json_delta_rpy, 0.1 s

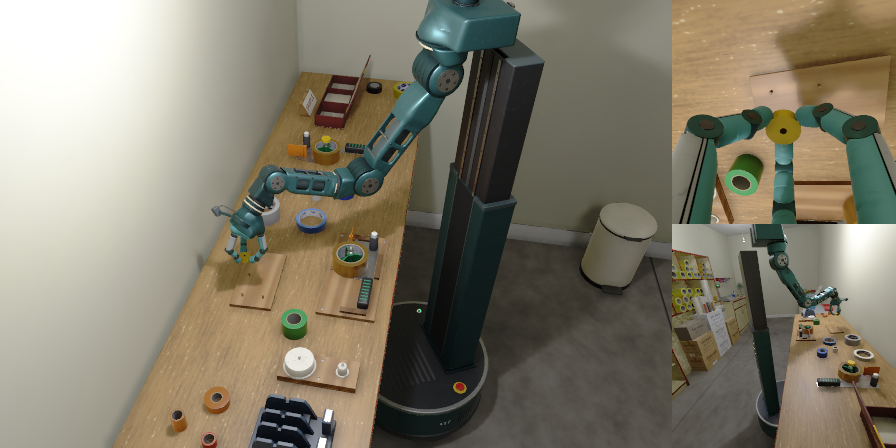R 629 62 140, 17 2 -99, -89 -43 -16, 26, tips 0 -21 152, 18 10 152, -19 11 152. Base. Camera 739 1264 1290, -22 -72 -66, -96 29 1

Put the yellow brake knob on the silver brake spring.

{"arm": {"position": {"x": -2.5, "y": 0.2, "z": -1.2}, "rotation": {"roll": 0.2, "pitch": -1.9, "yaw": -0.2}, "grip": 0.07}}
